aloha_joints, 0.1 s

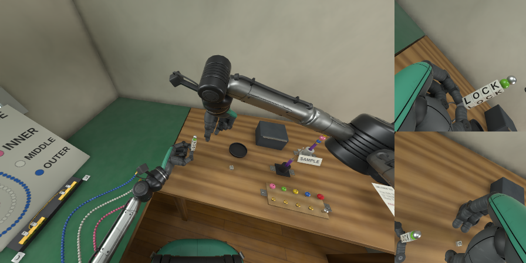R joints 80 29 -68 116 55 -115 104, 443 -46 963, -16 13 -98, 84 -50 -21, 33, tips 15 23 125, 23 70 125, 6 72 125, -10 41 66, -21 39 59. L joints -10 13 -16 112 93 -19 5, 452 13 858, 26 -97 0, -97 -26 1, 0, tips 18 -36 106, 19 -56 108, 6 -45 64, -10 -43 57, -22 -41 52. Torso joints 230. Base. Head 0 38. Camera 147 0 1281, 69 0 -72, 0 -100 0
[-0.173, 0.225, -0.274, 1.959, 1.620, -0.327, 0.079, 0.00, 0.018, -0.036, 0.106, 0.019, -0.056, 0.108, 0.006, -0.045, 0.064, -0.010, -0.043, 0.057, -0.022, -0.041, 0.052, 1.405, 0.503, -1.187, 2.024, 0.966, -2.016, 1.823, 0.35, 0.015, 0.023, 0.125, 0.023, 0.070, 0.125, 0.006, 0.072, 0.125, -0.010, 0.041, 0.066, -0.021, 0.039, 0.059, 0.230, 0.000, 0.000, 0.000, 0.001, 0.663]

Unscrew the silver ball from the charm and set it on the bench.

[-0.171, 0.230, -0.277, 1.964, 1.611, -0.323, 0.093, 0.00, 0.018, -0.040, 0.104, 0.020, -0.052, 0.106, 0.006, -0.045, 0.064, -0.010, -0.043, 0.057, -0.022, -0.041, 0.052, 1.555, 0.447, -1.275, 1.912, 1.181, -2.022, 2.171, 0.31, 0.015, 0.024, 0.124, 0.023, 0.068, 0.125, 0.006, 0.069, 0.125, -0.010, 0.040, 0.066, -0.021, 0.039, 0.058, 0.229, 0.000, 0.000, 0.000, 0.002, 0.663]
